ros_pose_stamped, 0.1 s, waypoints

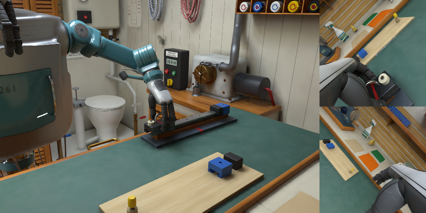R 409 -129 326, 0 0 -100, 100 0 0, 96, tips 15 -12 123, 21 106 124, 4 106 125. L 476 268 58, 0 -1 -100, -98 21 0, 38, tips 15 -18 124, 24 -71 125, 6 -71 126. Camera 1001 -343 391, -62 72 -32, 75 66 1
right_pose: {position: {x: 0.4091, y: -0.1292, z: 0.3261}, orientation: {x: -0.707, y: -0.707, z: 0.000, w: 0.000}}
right_gripper: {position: 0.0960}
right_thumb: {thumb_x: 0.0150, thumb_y: -0.0120, thumb_z: 0.1231}
right_index: {index_x: 0.0212, index_y: 0.1056, index_z: 0.1243}
right_middle: {middle_x: 0.0040, middle_y: 0.1063, middle_z: 0.1253}
left_pose: {position: {x: 0.4765, y: 0.2676, z: 0.0578}, orientation: {x: 0.630, y: -0.777, z: 0.006, w: 0.005}}
left_gripper: {position: 0.0384}
left_thumb: {thumb_x: 0.0149, thumb_y: -0.0177, thumb_z: 0.1243}
left_index: {index_x: 0.0238, index_y: -0.0711, index_z: 0.1254}
left_middle: {middle_x: 0.0063, middle_y: -0.0711, middle_z: 0.1255}

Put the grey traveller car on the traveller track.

right_pose: {position: {x: 0.4093, y: -0.1288, z: 0.3257}, orientation: {x: -0.703, y: -0.711, z: 0.000, w: 0.000}}
left_pose: {position: {x: 0.4860, y: 0.3384, z: 0.0573}, orientation: {x: 0.632, y: -0.775, z: 0.001, w: -0.002}}
left_gripper: {position: 0.0236}
left_thumb: {thumb_x: 0.0160, thumb_y: -0.0403, thumb_z: 0.1193}
left_index: {index_x: 0.0223, index_y: -0.0591, index_z: 0.1222}
left_middle: {middle_x: 0.0064, middle_y: -0.0580, middle_z: 0.1213}
